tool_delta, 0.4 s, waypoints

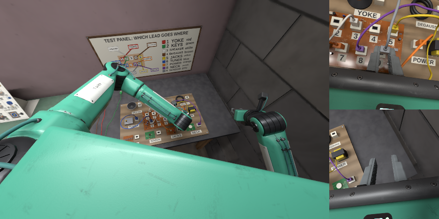R 385 498 306, 14 71 69, 99 -10 -10, 30. L 59 644 363, -13 78 62, 98 1 20, 17. Base. Camera 736, 0 85 53, 100 0 0

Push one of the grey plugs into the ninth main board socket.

R500500500 L493500508500500500483
